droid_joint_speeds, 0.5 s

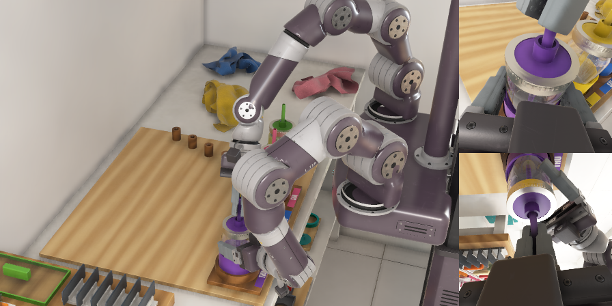R joints -46 22 38 82 44 29 89, 333 200 203, -6 42 -91, -99 -16 -1, 9. L joints 51 53 47 108 -81 -72 -30, 334 193 106, 72 -61 -34, -65 -76 -1, 74. Torso joints 741. Base. Camera -24 1515 1211, 24 -81 -53, -96 -29 2

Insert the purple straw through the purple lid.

[0.00, 0.02, 0.01, -0.01, 0.01, -0.02, -0.01, 0.64, 0.01, 0.00, 0.00, 0.00, -0.01, 0.01, 0.00, 0.04, 0.000, 0.000, 0.000, 0.000]
